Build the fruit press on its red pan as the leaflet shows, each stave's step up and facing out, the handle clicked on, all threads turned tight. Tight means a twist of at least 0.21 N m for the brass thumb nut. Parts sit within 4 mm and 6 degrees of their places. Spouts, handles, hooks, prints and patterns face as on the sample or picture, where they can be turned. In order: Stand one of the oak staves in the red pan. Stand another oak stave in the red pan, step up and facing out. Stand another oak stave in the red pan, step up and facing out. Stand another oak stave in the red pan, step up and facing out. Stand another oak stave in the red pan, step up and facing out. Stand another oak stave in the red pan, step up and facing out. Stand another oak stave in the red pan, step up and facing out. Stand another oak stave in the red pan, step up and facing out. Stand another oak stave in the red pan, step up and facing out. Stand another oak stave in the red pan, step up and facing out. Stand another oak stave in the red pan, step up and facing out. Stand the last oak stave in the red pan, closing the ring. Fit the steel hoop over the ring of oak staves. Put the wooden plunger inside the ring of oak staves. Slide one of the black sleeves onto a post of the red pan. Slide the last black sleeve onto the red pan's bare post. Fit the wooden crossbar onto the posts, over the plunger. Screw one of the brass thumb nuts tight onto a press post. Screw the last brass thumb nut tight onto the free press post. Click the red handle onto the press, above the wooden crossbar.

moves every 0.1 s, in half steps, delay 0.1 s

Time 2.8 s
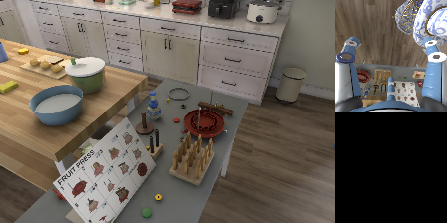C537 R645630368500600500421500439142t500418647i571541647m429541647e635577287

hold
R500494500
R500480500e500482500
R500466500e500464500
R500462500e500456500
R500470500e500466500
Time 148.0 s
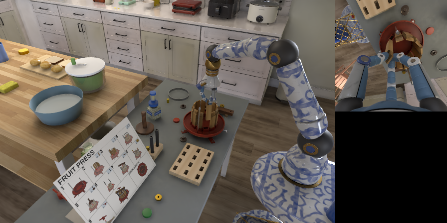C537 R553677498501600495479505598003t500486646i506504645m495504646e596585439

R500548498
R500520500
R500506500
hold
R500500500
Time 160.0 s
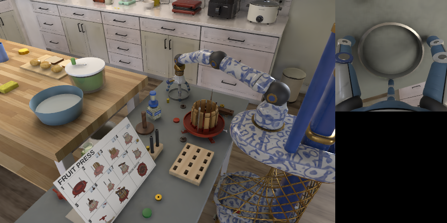C537 R519729600500600500495500600142t500411643i576544643m423544643e568638541

Rt500504502i495497503m503498502
Rt500505502i493496503m504498503
Rm504498502
Rm504498502
Rt500502501i495497500m505497501
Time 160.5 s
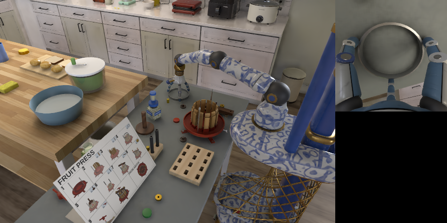C537 R519729600500600500495500600142t500418646i570540646m429541646e568638541

Rt500503500m504497500
Rt500504500i501500500m504497500
Rt500504502i494496503m506497503
Rt500510504i484491505m515492505
Rt500516505i474485505m523486506
Rt500517504m523487505
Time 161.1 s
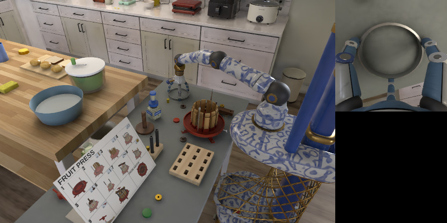C537 R519729600500600500495500600141t500420647i567538647m433539647e568638541

hold
Ri477487504
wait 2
R500476500
R500446500
R502412498
R504390494
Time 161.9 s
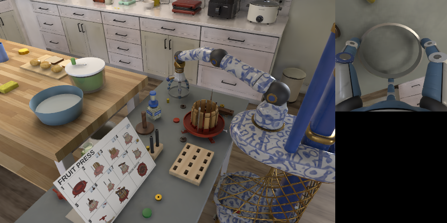C537 R519722600500600500495500600140t500420647i567538647m433539647e568635540

R503380478500506500500
R503386456498514500500
R503412420498524498500
R503440392498532498500
R502462374500536498500
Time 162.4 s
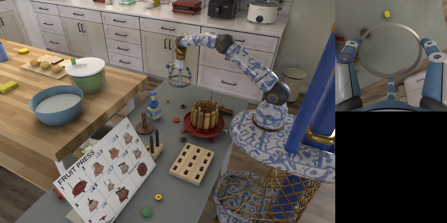C537 R520695588500600500508500600140t500420647i567538647m433539647e571612531

R504472370500540498500
R504476368498540498500
R504476370498540498500
R506474369498540498500
R514474371498540498500
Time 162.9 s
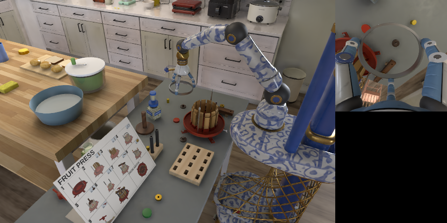C537 R521688555500600501543500590140t500420647i567538647m433539647e575591507

R530474376498540498500
R551476385498540498500
R576476399498538498500
R593476414498536498500i478486504m523488505
R598478430498534498500
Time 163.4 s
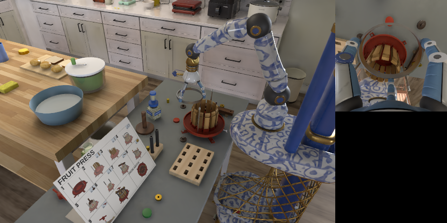C537 R534681525499600500572500570140t500420647i567538647m433539647e590577489

R593484444500530496500
R572504459500520496500
R547524475498512498500
R521534489498506498500
R506534498
